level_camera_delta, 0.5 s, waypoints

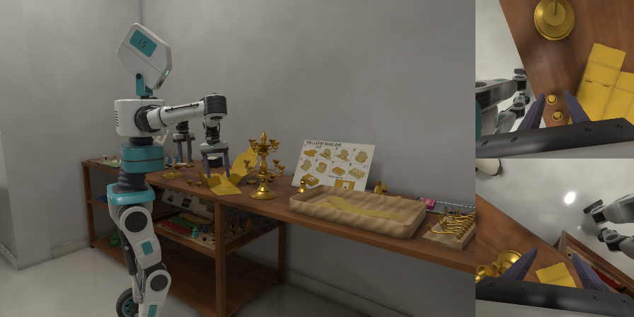R -98 345 1489, 13 99 6, -96 11 25, 90. L -322 335 1864, 4 100 2, 76 -4 65, 49. Base. Camera 483, 0 17 99, 100 0 0

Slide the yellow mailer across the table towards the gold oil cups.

R500500501500500500500 L500500500500500499500 B500500453
